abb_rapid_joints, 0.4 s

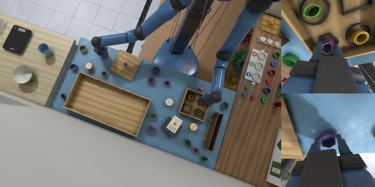R joints 75 31 65 0 -96 -66, 221 -734 25, 0 0 -100, -16 -99 0, 55. L joints -14 26 76 0 -101 -34, 575 95 38, 0 0 -100, -74 -67 0, 36. Torso joints 731. Base. Camera 739 -398 1371, -15 -1 -99, -5 100 0
T_ROB_R: MoveAbsJ [74.8,30.7,65.3,0.1,-95.8,-65.9], vmax, fine, tool0;
T_ROB_R: g_MoveTo 55.0;
T_ROB_L: MoveAbsJ [-13.7,25.6,75.8,0.1,-101.4,-34.4], vmax, fine, tool0;
T_ROB_L: g_MoveTo 36.2;
Set_torso [731.0];
Set_base [0.0,0.0,0.0];

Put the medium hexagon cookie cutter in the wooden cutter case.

T_ROB_R: MoveAbsJ [74.8,30.7,65.2,0.1,-95.6,-65.9], vmax, fine, tool0;
T_ROB_L: MoveAbsJ [-13.6,25.5,75.2,0.1,-100.6,-34.4], vmax, fine, tool0;
T_ROB_L: g_MoveTo 26.8;
Set_base [0.0,0.2,0.0];
